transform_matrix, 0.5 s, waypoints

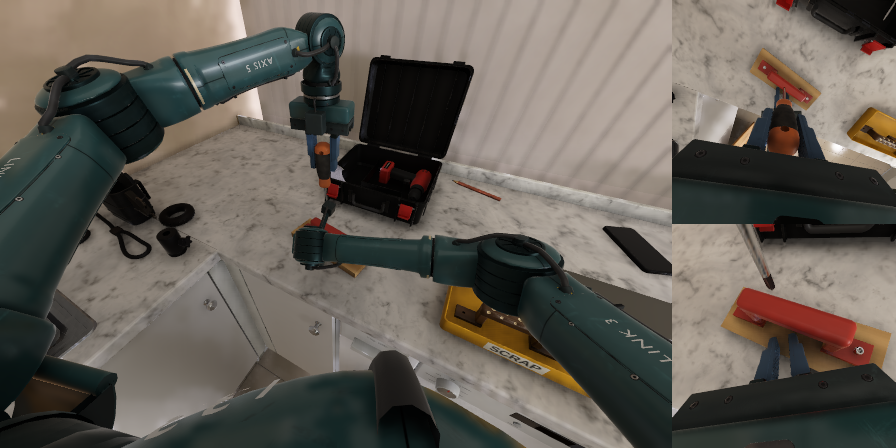R 530 136 34, 67 9 -74, 11 -99 -2, 14. L 558 133 261, -1 0 -100, -10 -100 0, 32. Base. Head 11 43. Camera 109 16 515, 72 15 -68, 20 -98 0
right matrix: 0.735 0.115 0.669 0.530 0.075 -0.993 0.089 0.136 0.674 -0.015 -0.738 0.034; gripper: 0.014
left matrix: 0.995 -0.099 -0.006 0.558 -0.099 -0.995 0.000 0.133 -0.006 0.000 -1.000 0.261; gripper: 0.032
base: 0.000 0.000 0.000
head: 0.200 0.749

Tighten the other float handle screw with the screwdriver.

right matrix: 0.741 0.116 0.662 0.530 0.073 -0.993 0.093 0.136 0.668 -0.020 -0.744 0.029
left matrix: 0.551 0.835 -0.009 0.525 0.835 -0.551 -0.018 0.065 -0.020 0.002 -1.000 0.258; gripper: 0.000
base: 0.000 0.000 -0.001
